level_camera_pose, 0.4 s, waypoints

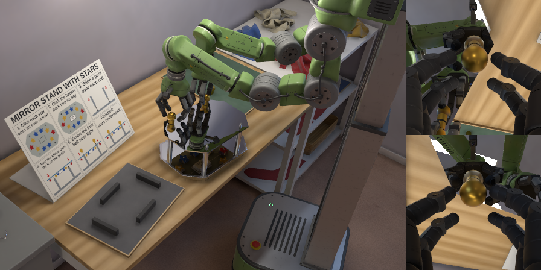R 78 1022 1458, 0 100 0, -36 0 -93, 38, tips 19 -27 146, 18 27 146, -18 26 146, -18 -27 146. L -16 1022 1345, 0 100 0, -93 0 37, 39, tips 18 27 146, 18 -27 147, -18 -27 147, -18 26 147. Base. Camera 1172, 5 64 77, 100 -8 0
R519756614500600500464500407038t500500500i500500500m500500500r500500500 L496755586500600500407500537039t500500500i500500500m500500500r500500500 B500500500

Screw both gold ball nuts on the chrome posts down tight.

R520755610500600500554500416038 L492755586500600500411500454039
